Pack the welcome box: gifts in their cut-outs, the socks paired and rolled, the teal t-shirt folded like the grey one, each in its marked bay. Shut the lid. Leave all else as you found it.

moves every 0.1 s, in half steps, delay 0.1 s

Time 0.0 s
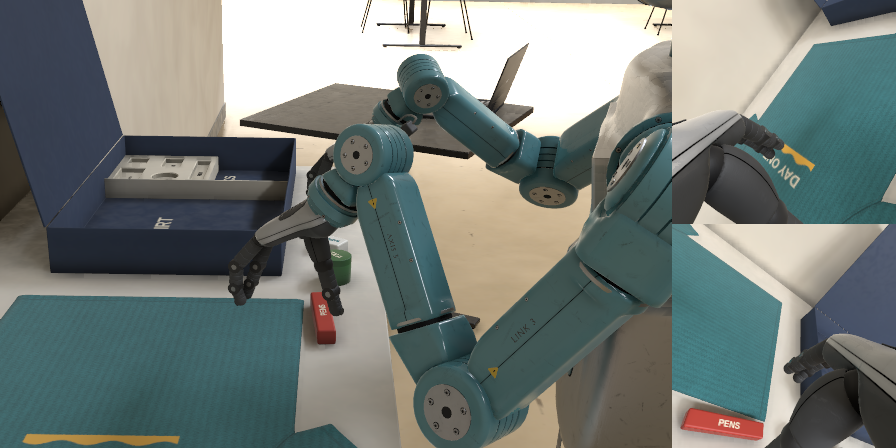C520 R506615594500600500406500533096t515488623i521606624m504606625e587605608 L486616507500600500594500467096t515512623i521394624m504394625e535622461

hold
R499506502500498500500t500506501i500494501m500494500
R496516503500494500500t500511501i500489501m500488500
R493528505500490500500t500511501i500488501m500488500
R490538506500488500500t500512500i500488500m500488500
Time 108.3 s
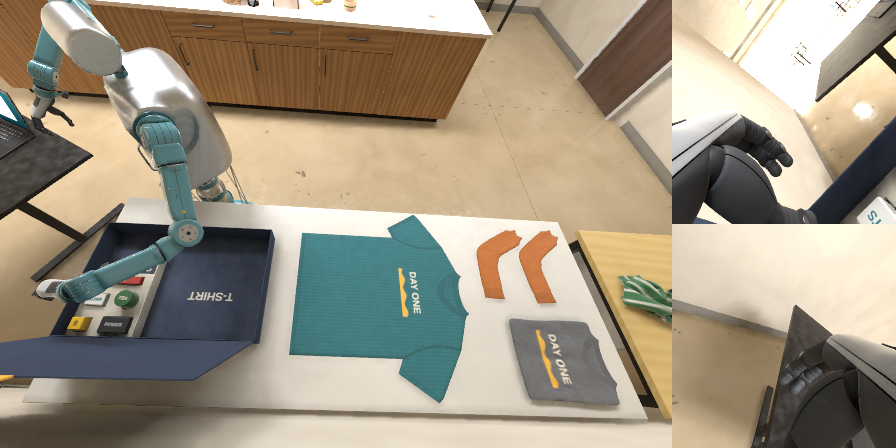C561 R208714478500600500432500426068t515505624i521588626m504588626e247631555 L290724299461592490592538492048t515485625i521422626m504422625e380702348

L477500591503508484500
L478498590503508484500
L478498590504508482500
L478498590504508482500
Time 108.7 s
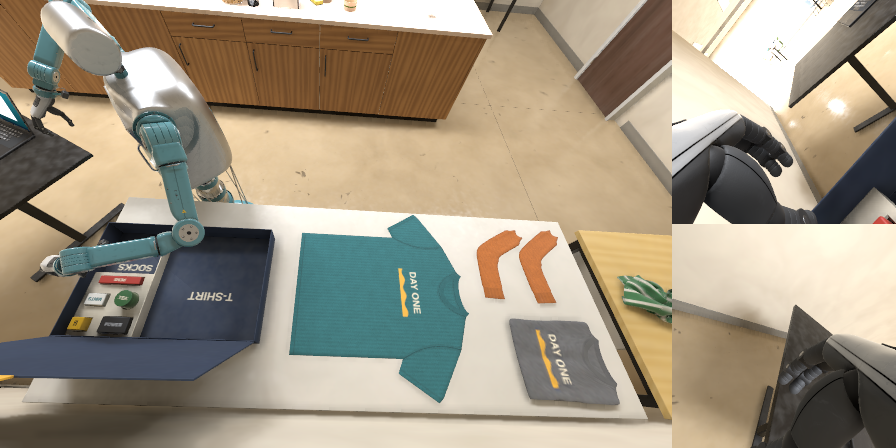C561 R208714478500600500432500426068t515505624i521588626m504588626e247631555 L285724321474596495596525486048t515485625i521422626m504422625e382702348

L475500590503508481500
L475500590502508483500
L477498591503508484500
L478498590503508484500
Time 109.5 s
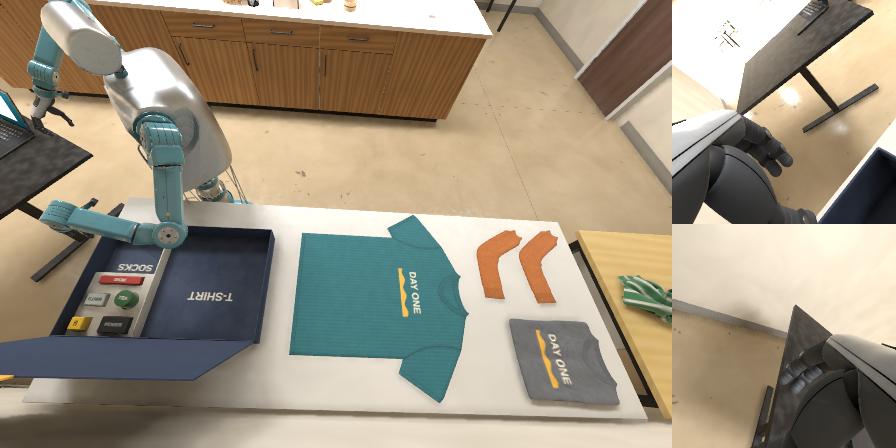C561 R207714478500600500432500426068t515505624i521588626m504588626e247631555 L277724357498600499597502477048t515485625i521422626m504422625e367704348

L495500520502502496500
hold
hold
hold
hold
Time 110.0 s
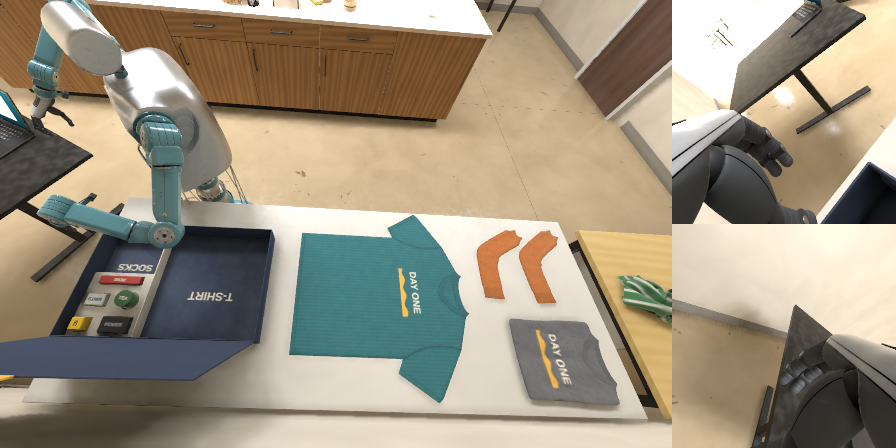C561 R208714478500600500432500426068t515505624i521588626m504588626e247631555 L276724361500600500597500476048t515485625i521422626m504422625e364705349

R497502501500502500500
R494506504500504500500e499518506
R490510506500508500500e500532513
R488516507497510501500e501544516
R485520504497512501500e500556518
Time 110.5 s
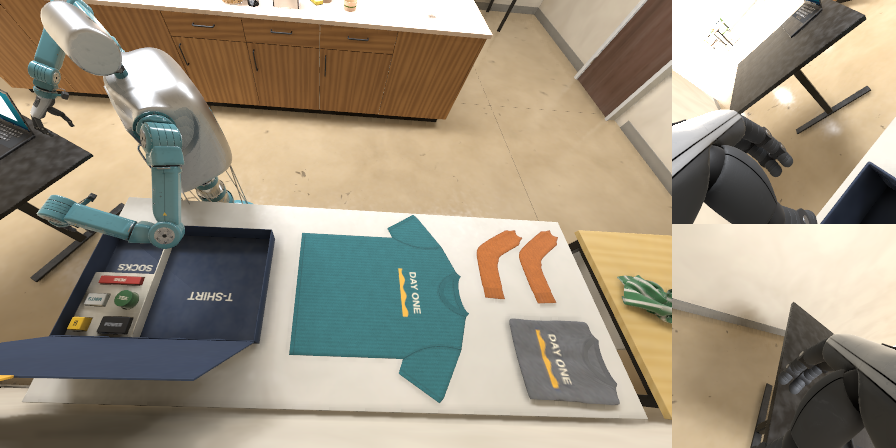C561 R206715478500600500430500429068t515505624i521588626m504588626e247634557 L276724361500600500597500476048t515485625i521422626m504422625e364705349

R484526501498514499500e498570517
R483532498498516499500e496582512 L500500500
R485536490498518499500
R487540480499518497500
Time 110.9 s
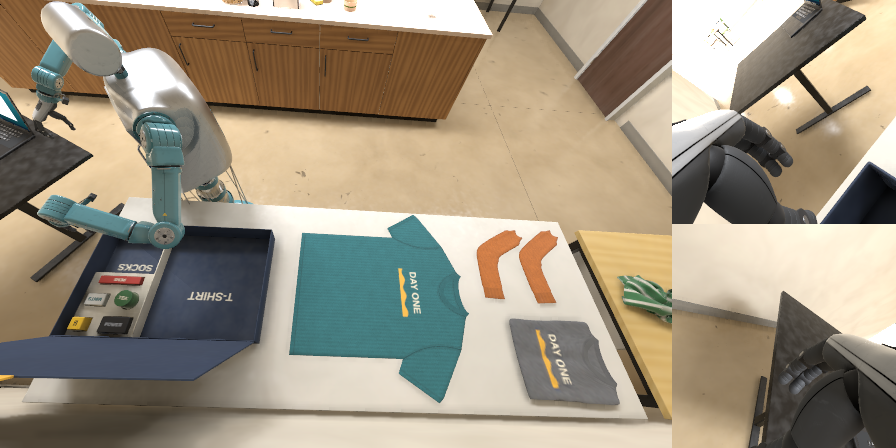C561 R203720479500600498423499436068t515505624i521588626m504588626e246649560 L276724361500600500597500476048t515485625i521422626m504422625e364705349

R491542469499516497500e489604481
R495540455499516497500e486602469
R501536443499514497500
R508534430500512496500
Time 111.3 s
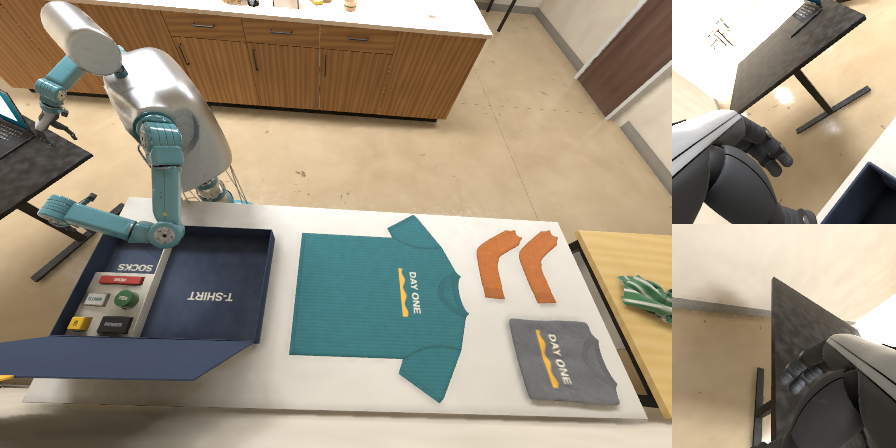C561 R201729472502600497416500446068t515505624i521588626m504588626e244670556 L276724361500600500597500476048t515485625i521422626m504422625e364705349

R513526419500510496500
R518516409501508498500
R523506404503506499500
R528494402502504501500
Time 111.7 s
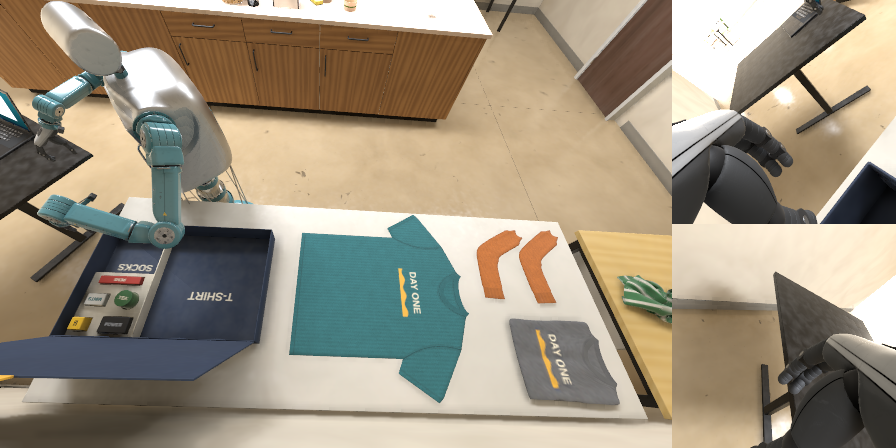C561 R204735456505600497412503453068t515505624i521588626m504588626e240691540 L276724361500600500597500476048t515485625i521422626m504422625e364705349

R532486404502504501500
R535480410501502503500
R536474418501502503500
R534470426503500504500
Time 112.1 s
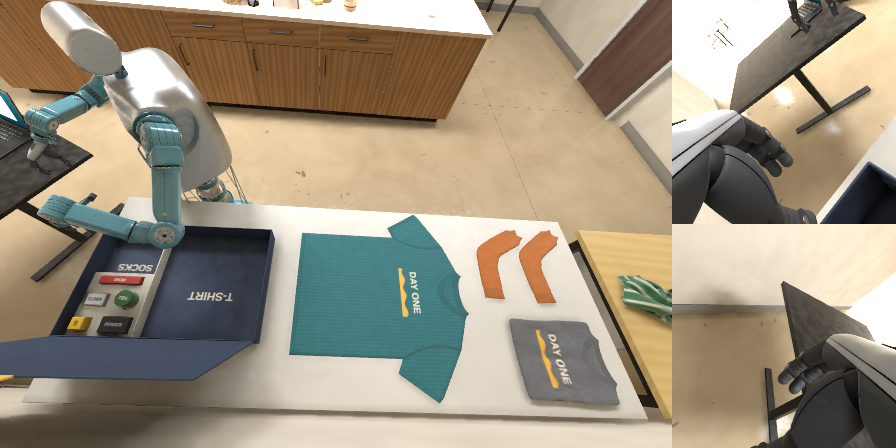C561 R210732435504600499410503456068t515505624i521588626m504588626e237701518 L276724361500600500597500476048t515485625i521422626m504422625e364705349

R531470437502500505500
R527474449
R523478462501500503500
R517484475501500503500
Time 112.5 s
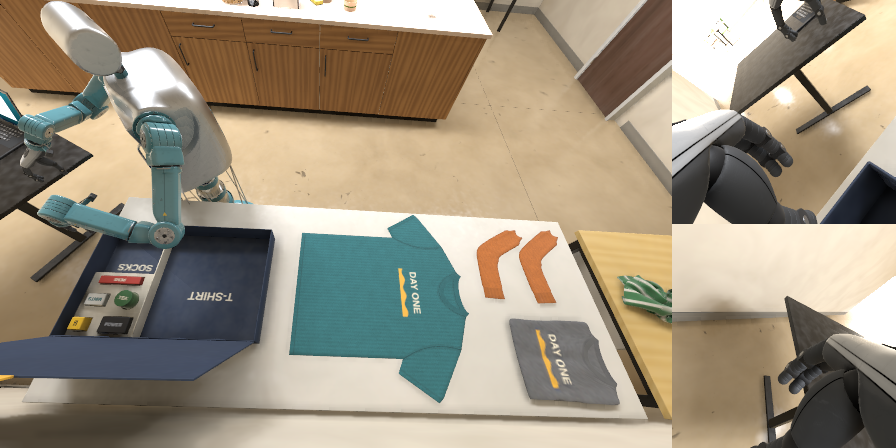C561 R217726422501600500410501456068t515505624i521588626m504588626e237703502 L276724361500600500597500476048t515485625i521422626m504422625e364705349

R509492487
hold
R500500500
R500500500
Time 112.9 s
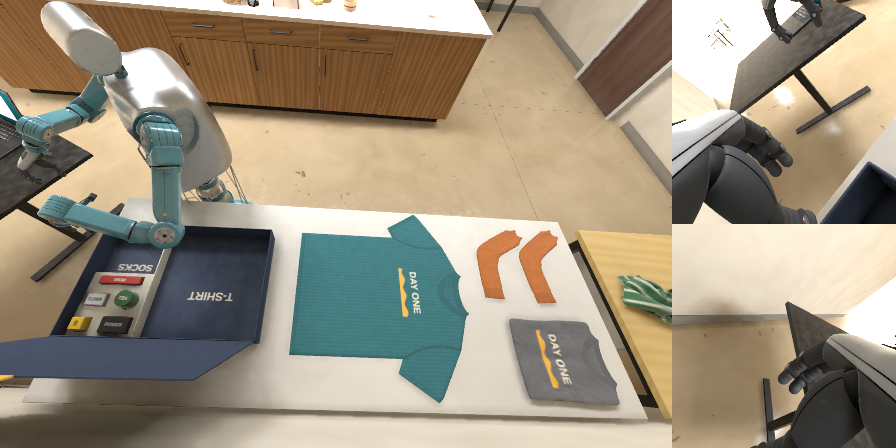C561 R219724418500600500410500456068t515505624i521588626m504588626e237703497 L276724361500600500597500476048t515485625i521422626m504422625e364705349

hold
B500500501
B499502506
B496504514
B494507523
B491509533
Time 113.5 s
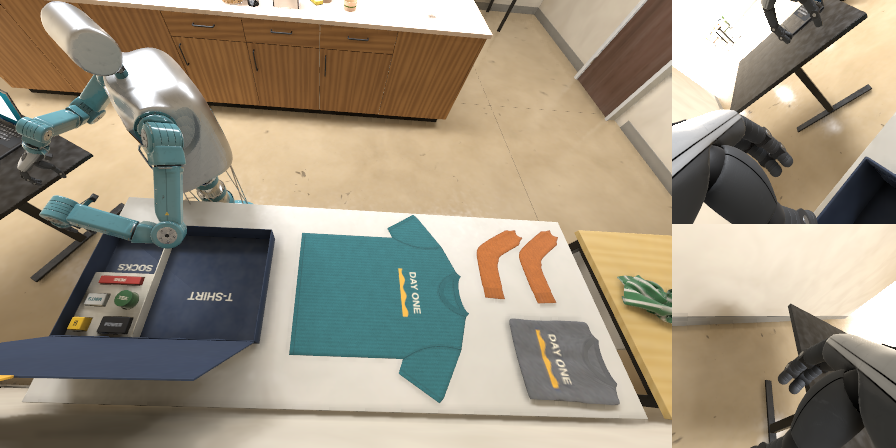C561 R221724415500600500411500454068t515505624i521588626m504588626e237703495 L279724359500600500598500478048t515485625i521422626m504422625e367705349

B489512541
B487514549
B485515556
B484517562
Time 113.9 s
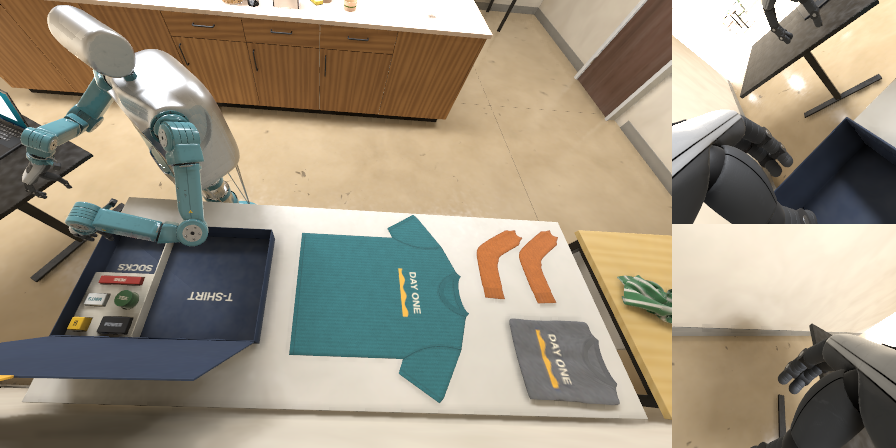C561 R232724402500600500416500445068t515505624i521588626m504588626e241703480 L296724352500600500599500488048t515485625i521422626m504422625e388705352

B482519568
B481520572
B480520575
B479521578
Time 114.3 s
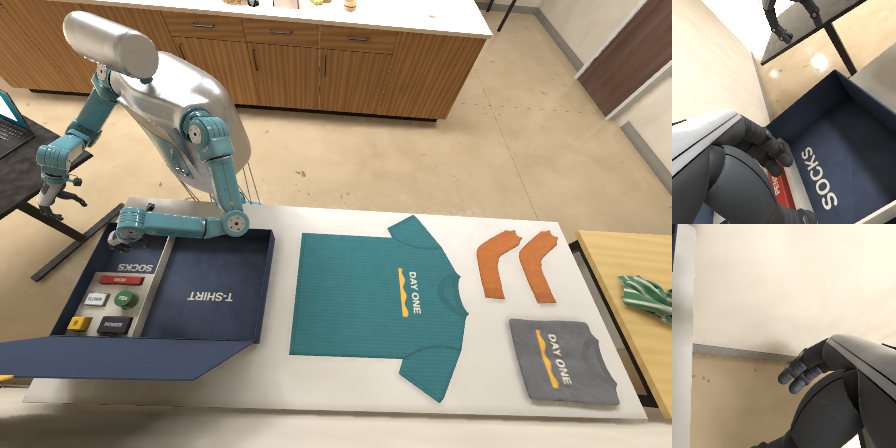C561 R261724377500600500431500428068t515505624i521588626m504588626e250703457 L335724343500600500599500511048t515485625i521422626m504422625e421705362

B478521579
B478521579
B479521578
B480521575
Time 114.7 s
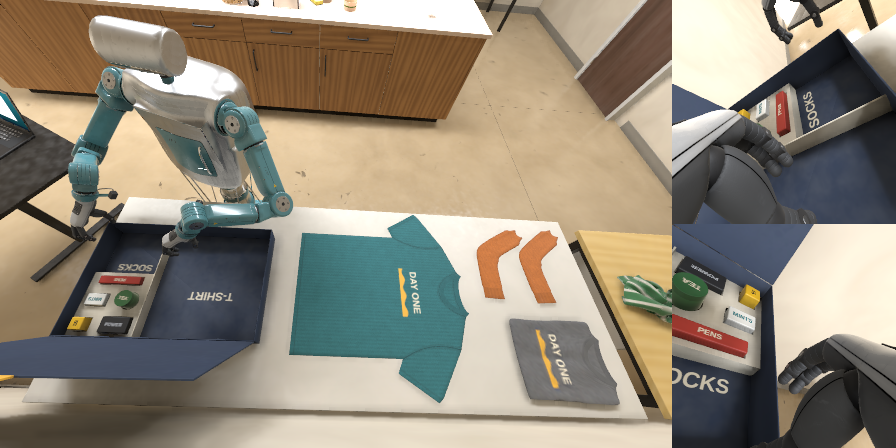C561 R293724360500600500448500415068t515505624i521588626m504588626e268703434 L372724343500600500595500532048t515485625i521422626m504422625e457705383

B481520572
B482518568
B483517562
B485515556
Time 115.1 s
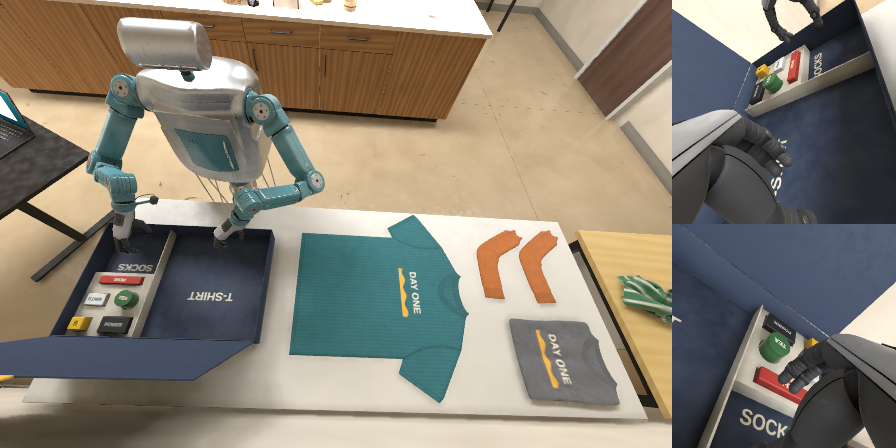C561 R335724350500600500472500404068t515505624i521588626m504588626e289703416 L416724353499600500583500555048t515485625i521422626m504422625e484705409

B487514549
B490512541
B492509533
B494506524
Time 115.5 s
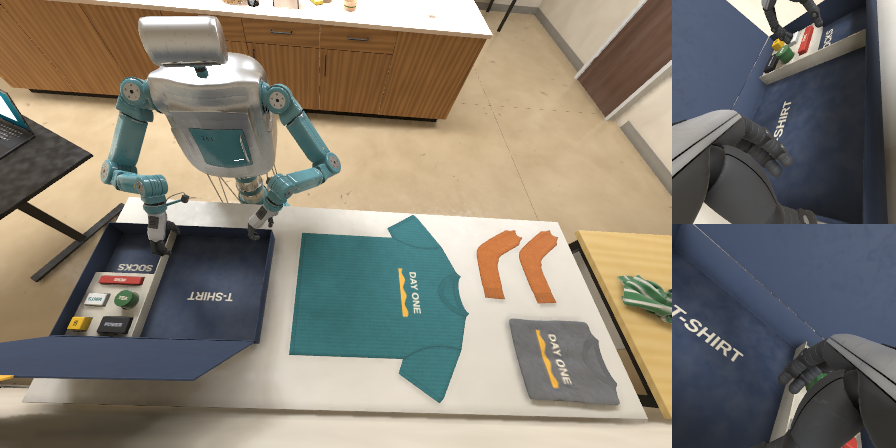C561 R361724349500600500487500401068t515505624i521588626m504588626e305703407 L440724365499600500574500567048t515485625i521422626m504422625e499705431

B496504515
hold
B500502500
B501505499
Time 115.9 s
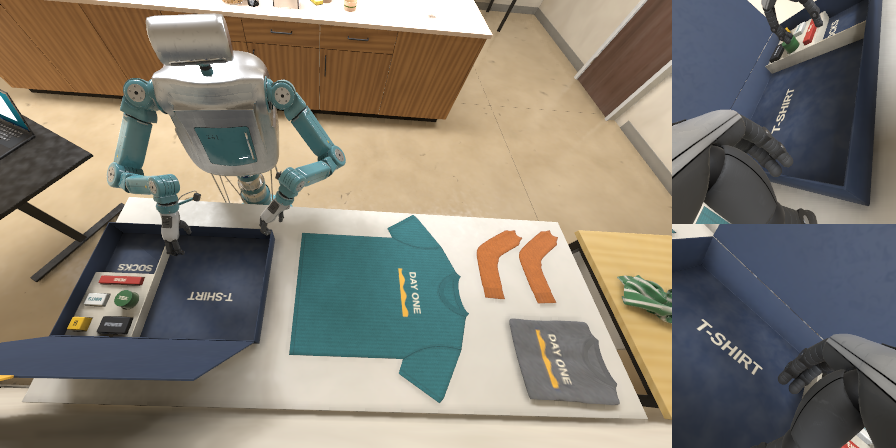C561 R369724349500600500492500400068t515505624i521588626m504588626e310703405 L448724369500600500570500571048t515485625i521422626m504422625e503705438

B502510500
B502514500
B503518500
B503521501
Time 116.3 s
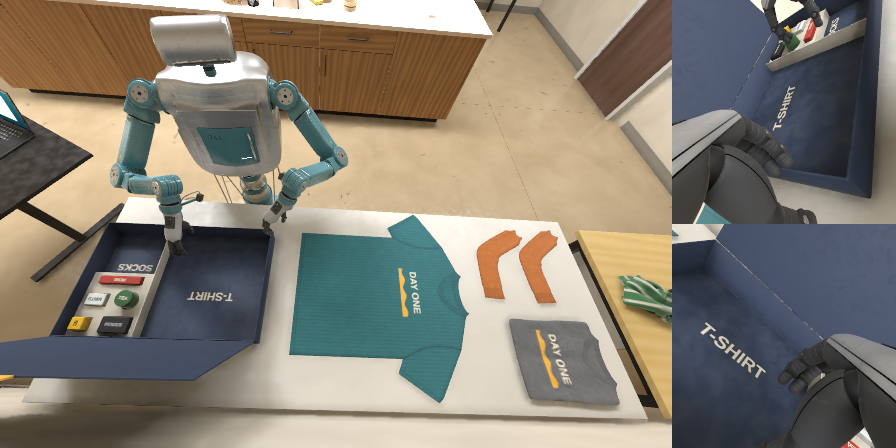C561 R372724349500600500492500400068t515505624i521588626m504588626e314703405 L450724369500600500570500571048t515485625i521422626m504422625e507705438

B504525501
B505529500
B505532500
B506535500
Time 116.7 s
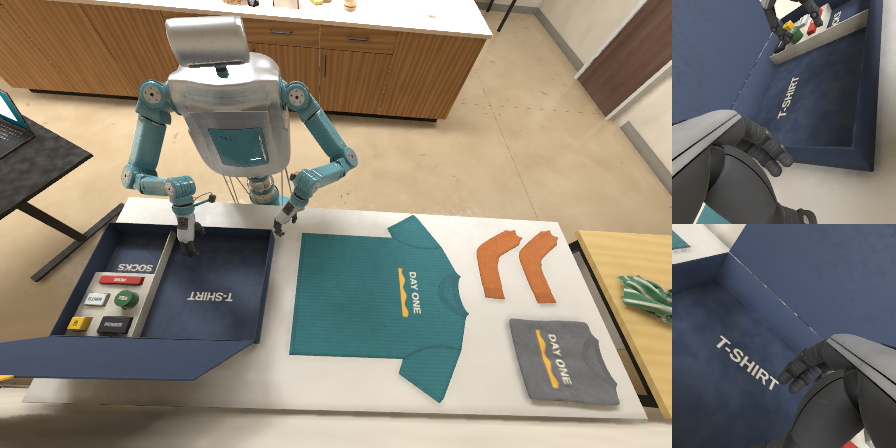C561 R384724348500600500492500400068t515505624i521588626m504588626e325703404 L463724368500600500570500571048t515485625i521422626m504422625e518705437

B506539500
B507542500
B507545500
B508548501
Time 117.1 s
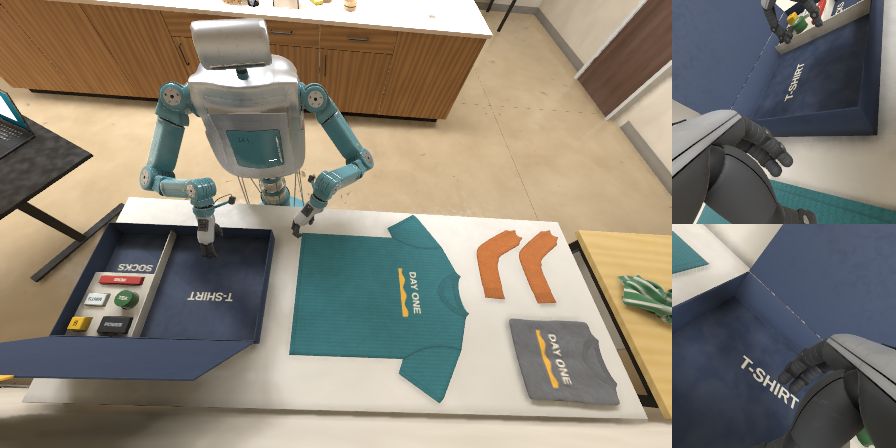C561 R401724347500600500492500400068t515505624i521588626m504588626e343703403 L480724367500600500570500571048t515485625i521422626m504422625e535705436

B508551501
B509554500
B509556500
B510558500
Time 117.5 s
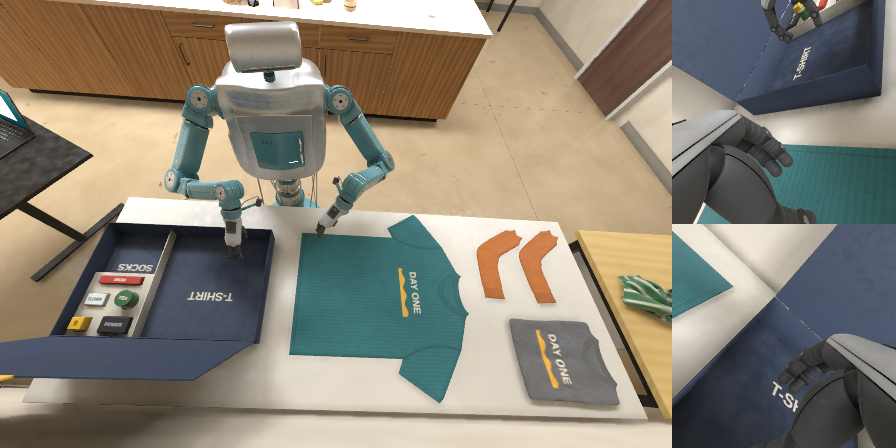C561 R425724345500600500492500400068t515505624i521588626m504588626e366703401 L503724365500600500570500571048t515485625i521422626m504422625e558705435

B510561500
B510563500
B510565501
B511567501
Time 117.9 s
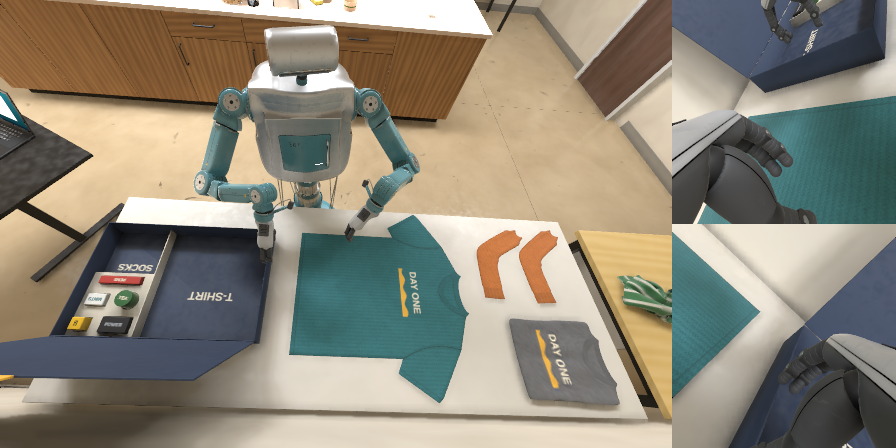C561 R452724344500600500492500400068t515505624i521588626m504588626e393703399 L531724364500600500570500571048t515485625i521422626m504422625e586705433

B511568500
B512569500
B512570501
B512571501
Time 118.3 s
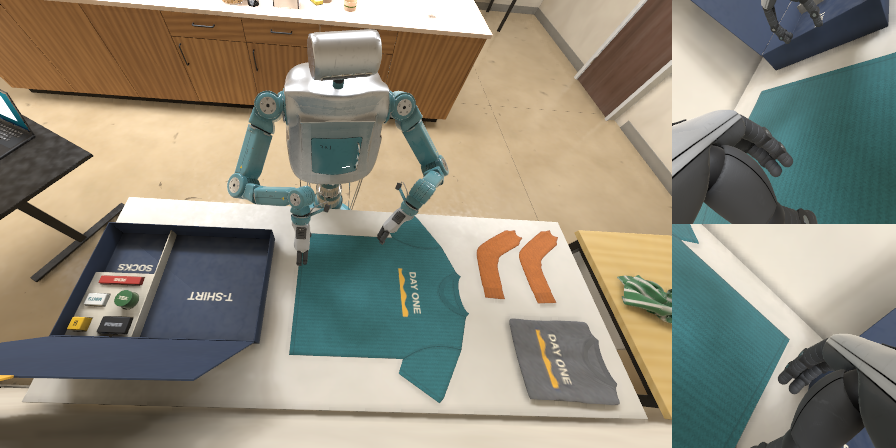C561 R483724342500600500492500400068t515505624i521588626m504588626e424703397 L562724362500600500570500571048t515485625i521422626m504422625e617705431

B511572500
B511573500
B512573500
B512573500
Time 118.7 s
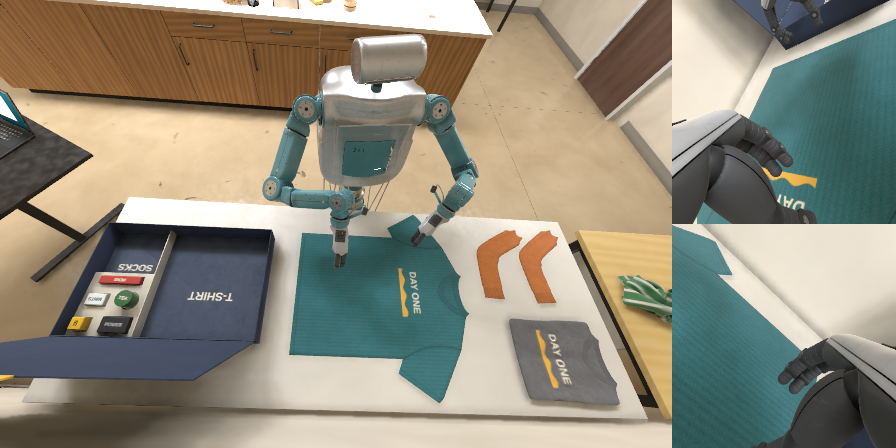C561 R516724340500600500492500400068t515505624i521588626m504588626e457703395 L595724360500600500570500572048t515485625i521422626m504422625e650705429

B512573501
B512572501
B512572500
B512571500
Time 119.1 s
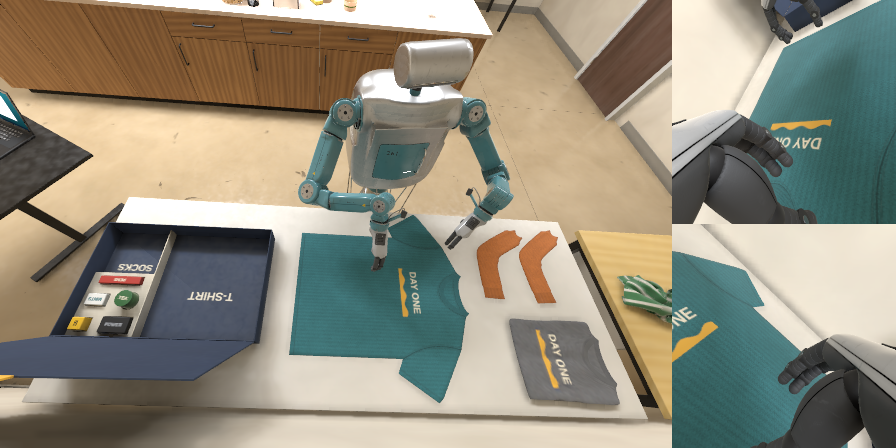C561 R549724337500600500493500400068t515505624i521588626m504588626e490703393 L628724358500600500570500572048t515485625i521422626m504422625e683705427

B511570501
B511569501
B511568500
B511566500
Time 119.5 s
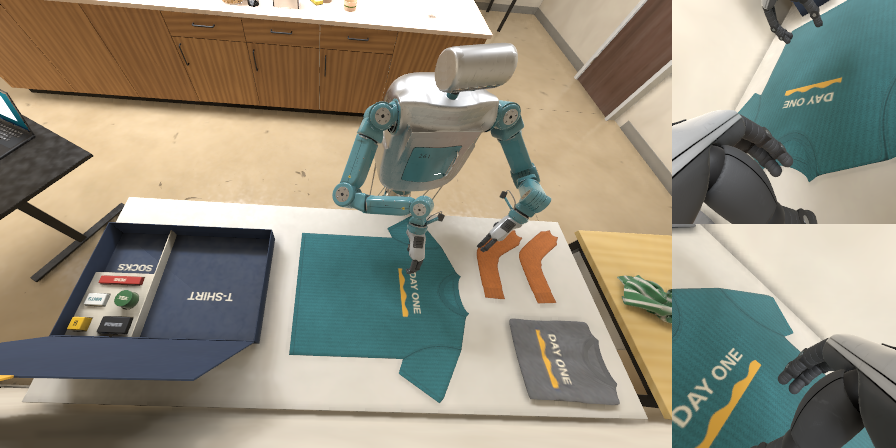C561 R582724335500600500493500400068t515505624i521588626m504588626e522703391 L660724356500600500570500572048t515485625i521422626m504422625e715705425

B510564500
B510562500
B510560500
B510558501
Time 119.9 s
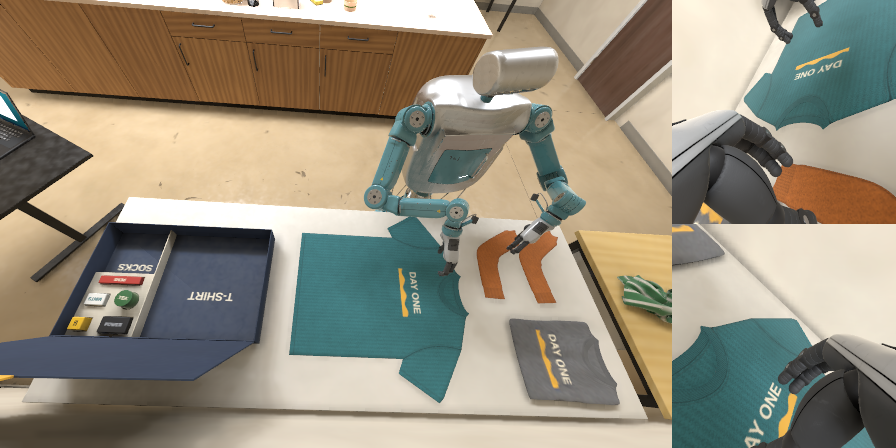C561 R607724334500600500493500400068t515505624i521588626m504588626e551703389 L686724354500600500570500572048t515485625i521422626m504422625e744705424

B509556501
B508553500
B508550500
B508547500
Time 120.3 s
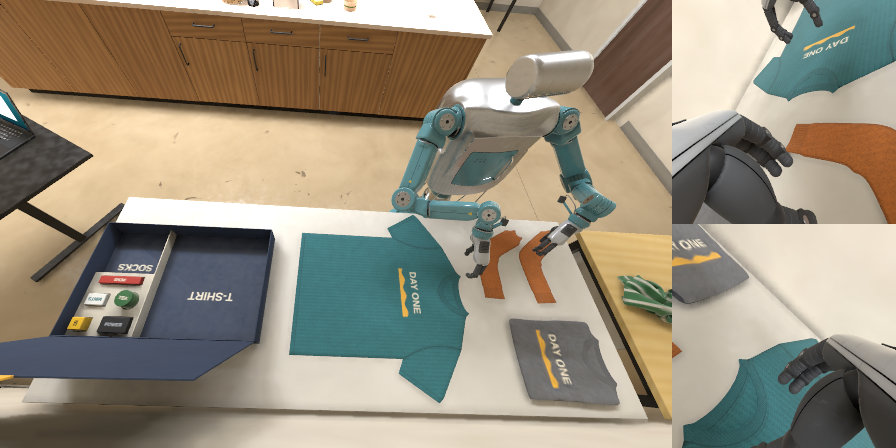C561 R637724332500600500493500400068t515505624i521588626m504588626e577703387 L715724353500600500570500572048t515485625i521422626m504422625e770705422

B507544500
B507541500
B506538501
B506534501
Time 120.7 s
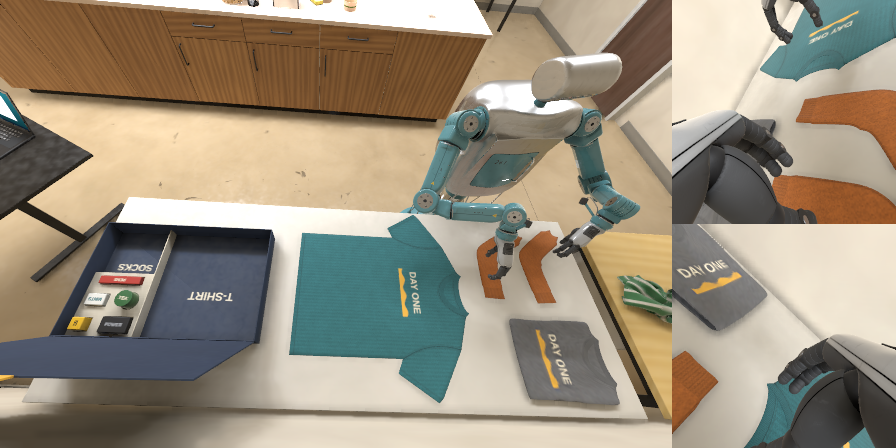C561 R657724331500600500493500400068t515505624i521588626m504588626e597703386 L735724352500600500570500572048t515485625i521422626m504422625e790705421

B505531500
B504527500
B504524500
B504520500
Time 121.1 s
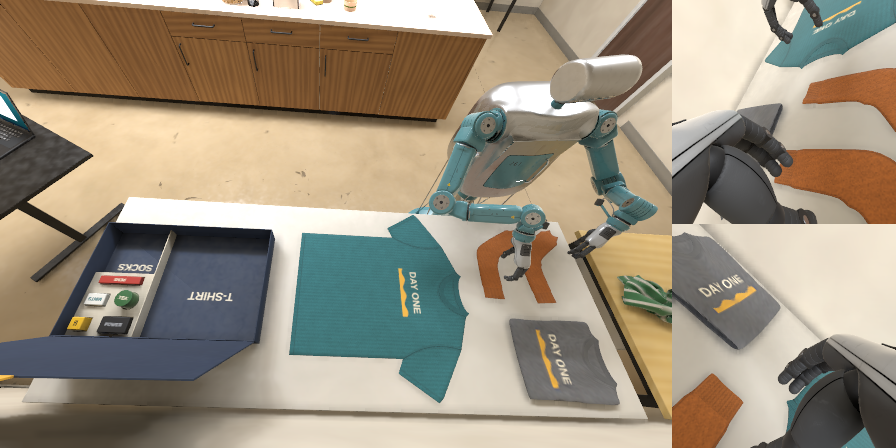C561 R670724330500600500493500400068t515505624i521588626m504588626e612703385 L748724351500600500569500572048t515485625i521422626m504422625e804705421

B503516500
B502512500
B501508500
B500505500
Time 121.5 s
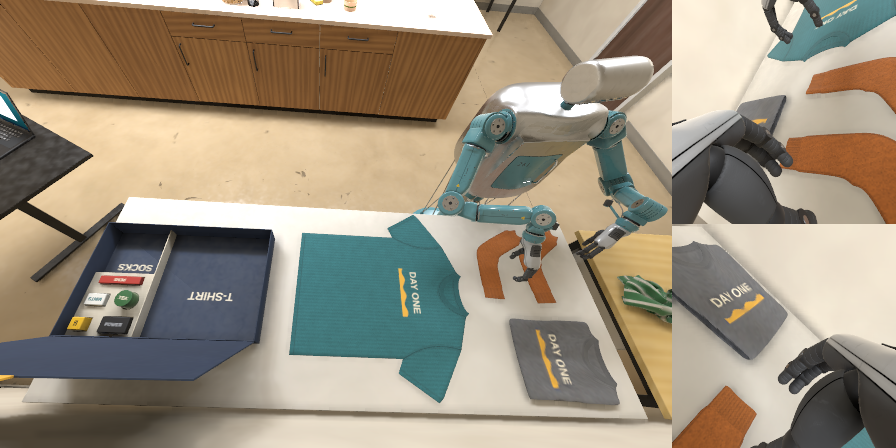C561 R679724329500600500493500400068t515505624i521588626m504588626e619703385 L757724350500600500569500572048t515485625i521422626m504422625e812705420

hold
hold
hold
hold
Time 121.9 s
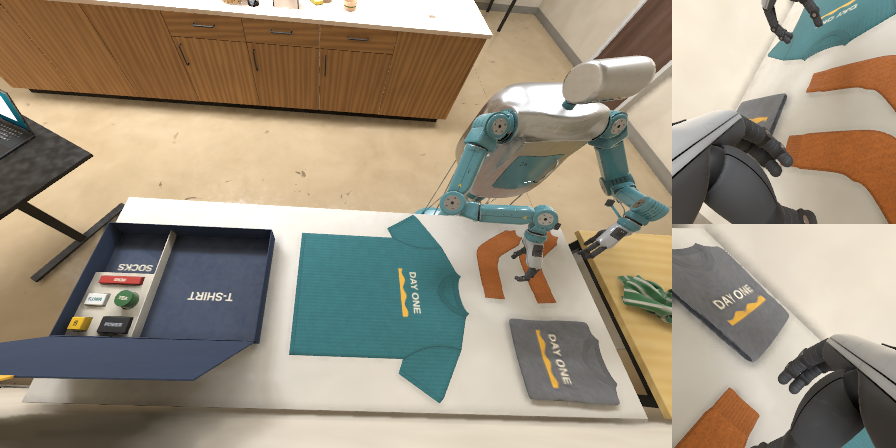C561 R680724330500600500493500400068t515505624i521588626m504588626e621703385 L759724350500600500569500572048t515485625i521422626m504422625e813705420

hold
R500508496t500504500i500499500m500498500 L488508512500504500500
R497520492t500507500i500493500m500492500 L472520524500508500500
R497532487500502500500i500490500m500495500 L456532539500512500500
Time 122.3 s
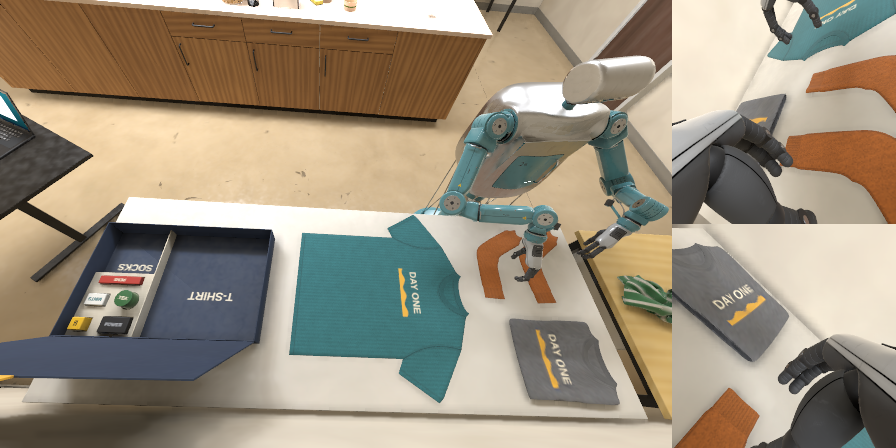C561 R680724329500600500493500400068t515505624i521588626m504588626e621703385 L758724351500600500570500572048t515485625i521422626m504422625e813705420

R496540485t500505500i500496500m500495500 L445538549500514500500
R497542483t500504500i500496500m500496500 L438542554500516500500
R495544482t500502500m500498499 L438544554500518500500
R496542480500502500500t500506500i500495499m500498499 L438544554500518500500
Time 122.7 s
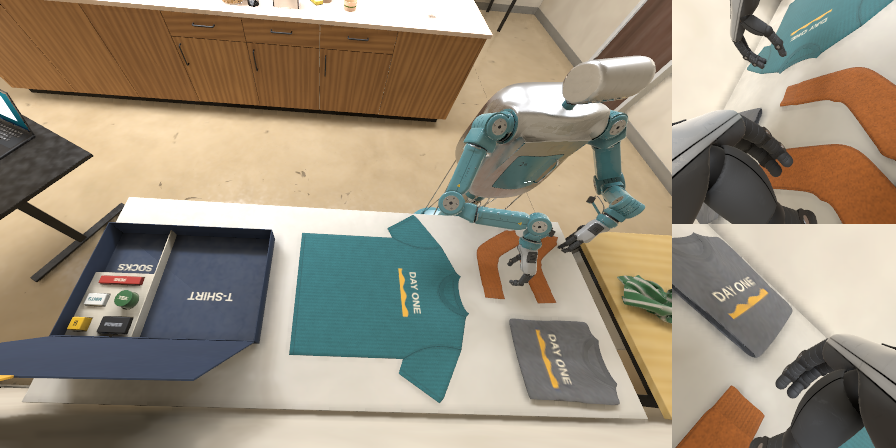C561 R680732326500600500492500400053t515513624i521581626m504581626e621705387 L747732361500600500577500564048t515485625i521422626m504422625e810710425

R496542480t499500500i500499500m500499500 L438544554500516500500
R497544483498502499500t500505500i500497500m500497500 L439544555500516500500
R497544483t500499500i500501500m500499500 L438542554500518500500
R497546483500502500500 L441544551500516500500
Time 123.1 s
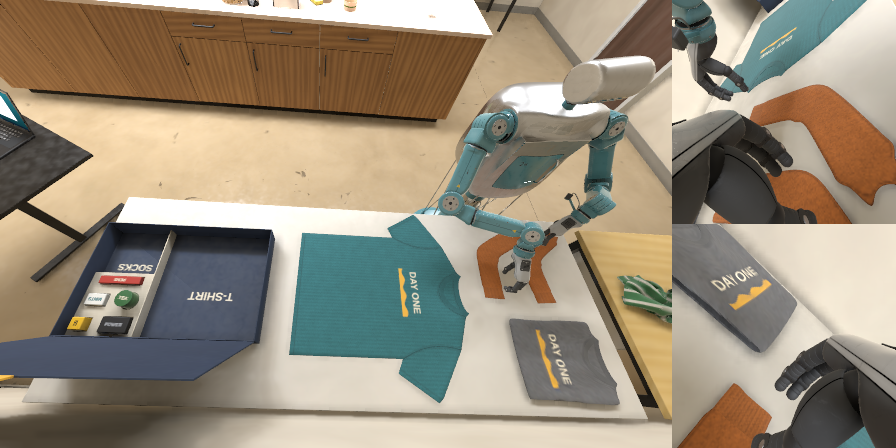C561 R679742322500600500491500400048t515516624i521577626m504579625e622707388 L734742372500600500584500554048t515485625i521422626m504422625e805716429

R497548483i500502500 L445548544502514501500
R498554490 L458554531502510501500
R498556495e503510508 L472556515
R499548497e503508508 L484550505
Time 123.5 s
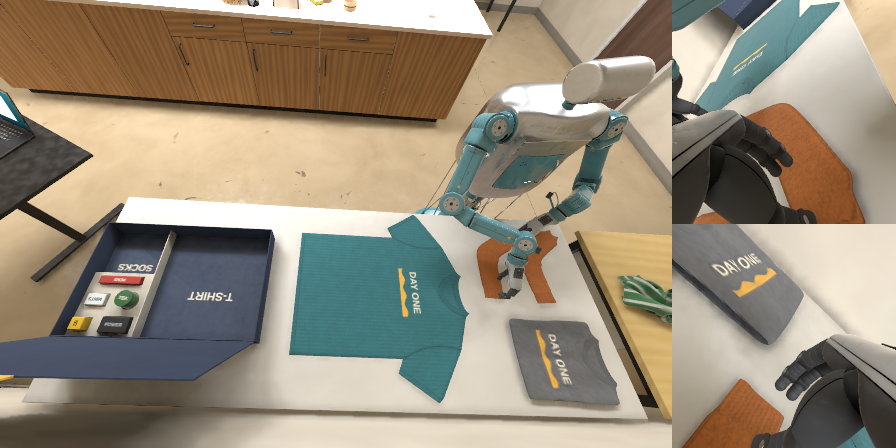C561 R678752319500600501490501401048t515515624i521578625m504578625e624709390 L722752382500600500589500545048t515485625i521422626m504422625e799720433

R500536500e504506506 L490536502
R502524501 L496524500
R500514500 L500516500
R498510499 L500510500
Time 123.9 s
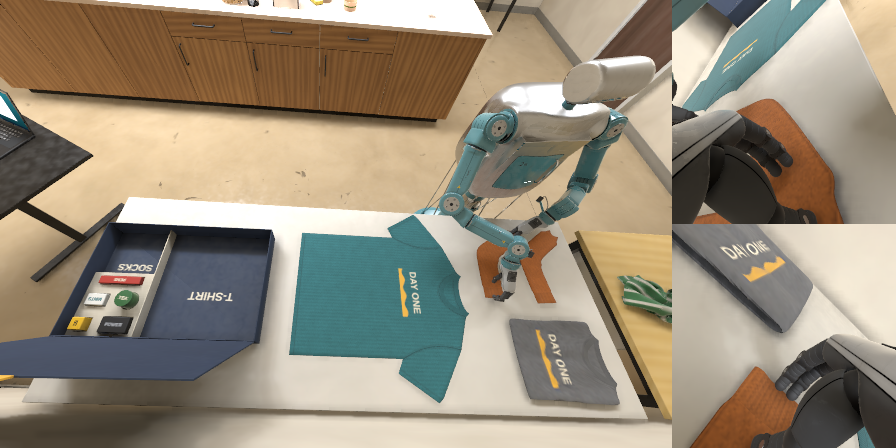C561 R678760319500600500490500401048t515515624i521578625m504578625e624710391 L720760382500600501590500544048t515485625i521422626m504422625e797722435

R500508500 L500506500
L500504500
hold
hold
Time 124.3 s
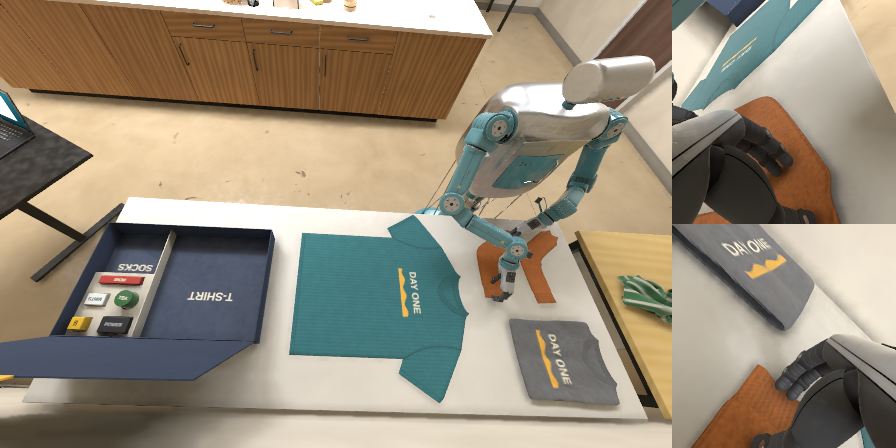C561 R678762319500600500490500401048t515515624i521578625m504578625e625711391 L720762382500600500590500544048t515485625i521422626m504422625e797722436

R498502504t500505500i500495500m500496500 L498502499500502500500t500494500i500505500m500505500
R499502506 L496502498
R501502507t500505500i500495500m500496500 L495502497t500494500i500505500m500505500
R502502505t500504500i500495500m500496501 L495502497t500495500i500506500m500505500
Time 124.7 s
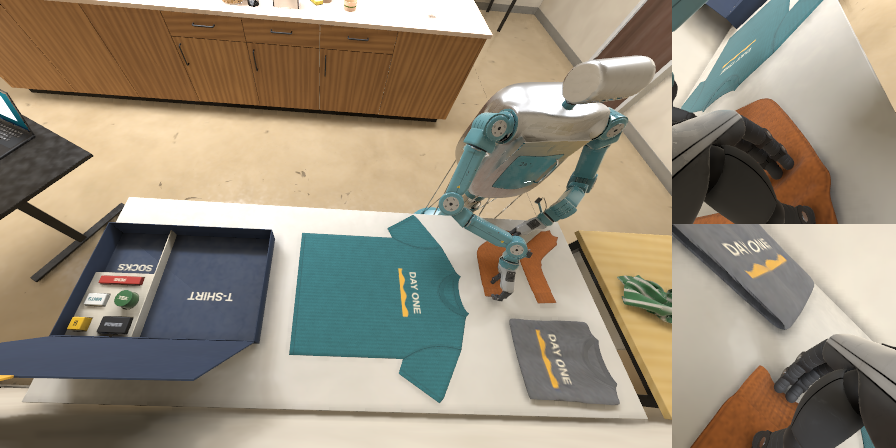C561 R678762319500600500490500401042t515518624i521575625m504575625e624711392 L719762382500600500590500544040t515480625i521426626m504426625e797722435

R499502506t500504500i500495500m500496501 L495502497t500495500i500506500m500505500
R499502506t500504500i500495500m500495500 L496502496i500506500m500505500
R501502507t500504500i500495500m500495500 L496502496t500495500i500506500m500505500
R501502507t500504500i500495500m500495500 L496502498t500495500i500506500m500505500
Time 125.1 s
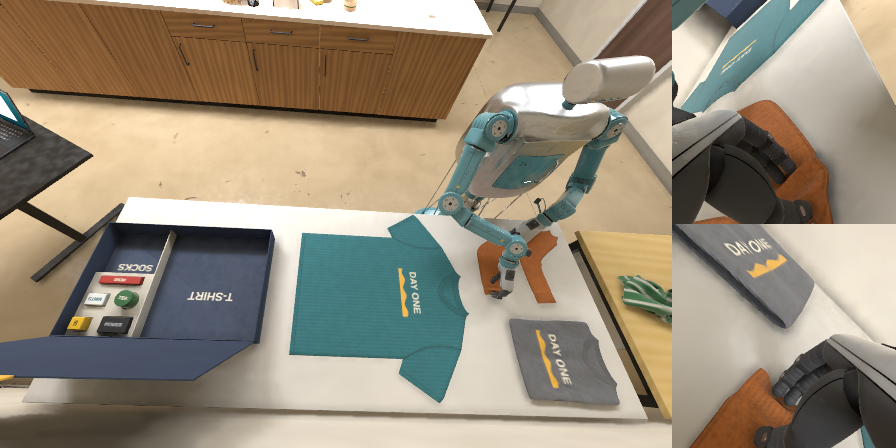C561 R678762321500600500490500401032t515522624i521569625m504570625e624711392 L718762381500600500590500544029t515476625i521432626m504432625e796723435

R501502507t500504500i500495500m500495500 L496502498t500495500i500506500m500505500
R501502507t500504500i500494500m500495500 L495502497t500495500i500506500m500505500
R501502507t500504500i500494500m500495500 L495502497t500495500i500506500m500505500
R499502506t500505500i500494500m500495500 L495502497t500495500i500507500m500505500
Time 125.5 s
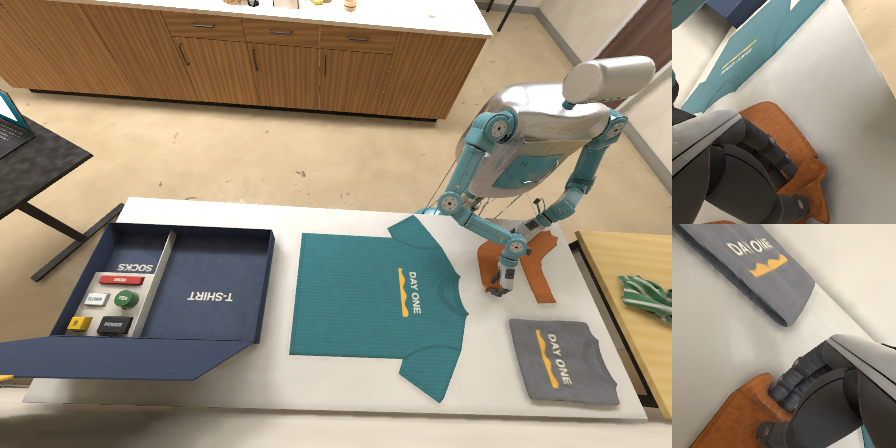C561 R679762322500600500490500401021t516527624i521563626m504564625e624712393 L717762381500600500590500544017t515470625i521439626m504438625e795723434

R500502504t500505500i500494500m500495500 L495502497t500494499i500507499m500505500
R502502505t499505500i500494500m500495500 L495502497t500494499i500507499m500505500
R502502505t499505500i500494500m500495500 L495502497t500495500i500507499m500505500
R501504507t500505500i500493500m500495500 L496502498t500496500m500505500
